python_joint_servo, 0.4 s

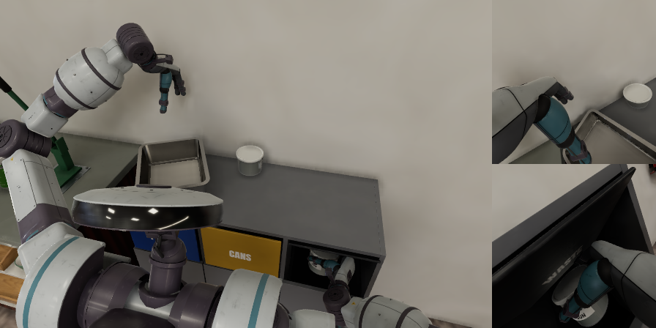R joints 110 88 -121 134 -37 -52 -169, 602 -355 749, 71 58 -40, 63 -77 0, 103, tips 20 -2 155, 29 124 155, 4 119 156. L joints 148 52 -72 101 82 -97 47, 736 252 1245, 0 0 -100, -100 0 0, 119, tips 21 14 152, 30 -130 154, 6 -130 154. Torso joints 292. Camera -163 -262 1721, 77 21 -61, 26 -97 -1
right.servo_j([1.922, 1.532, -2.119, 2.330, -0.639, -0.916, -2.948])
right.gripper.move(0.103)
right.move_thumb(0.020, -0.002, 0.155)
right.move_index(0.029, 0.124, 0.155)
right.move_middle(0.004, 0.119, 0.156)
left.servo_j([2.578, 0.909, -1.264, 1.757, 1.433, -1.698, 0.815])
left.gripper.move(0.119)
left.move_thumb(0.021, 0.014, 0.152)
left.move_index(0.030, -0.130, 0.154)
left.move_middle(0.006, -0.130, 0.154)
torso.move(0.292)

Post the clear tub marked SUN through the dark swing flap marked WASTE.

right.servo_j([1.922, 1.527, -2.115, 2.325, -0.636, -0.915, -2.949])
right.move_thumb(0.020, -0.003, 0.155)
right.move_index(0.029, 0.126, 0.155)
right.move_middle(0.004, 0.120, 0.156)
left.servo_j([2.578, 0.910, -1.263, 1.758, 1.433, -1.699, 0.816])
